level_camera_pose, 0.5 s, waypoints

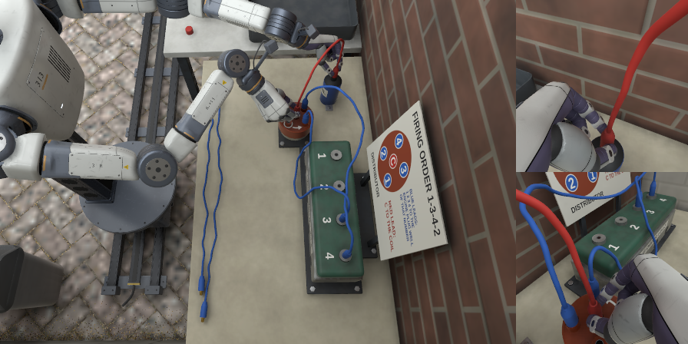R 75 878 526, 59 78 22, 35 0 -94, 4, tips 16 33 124, 16 60 126, 7 44 66, -10 41 58, -21 40 53. L 199 882 663, 40 79 -47, -76 0 -65, 4, tips 15 -32 123, 16 -58 125, 6 -44 69, -10 -40 61, -21 -40 56. Base. Camera 1031, -3 93 36, 100 3 0
R519720382559578522535500406004t500500500i500500500m500500500r500500500l500500500 L550720416540579453424500435004t500500500i500500500m500500500r500500500l500500500 B500500500

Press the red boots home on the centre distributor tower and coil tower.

R519719382559578522535500406000t503520492i504480492m500501497r499502498l500501498 L550719416540579453424500435000t503476490i505525488m500500496r500499495l500500497
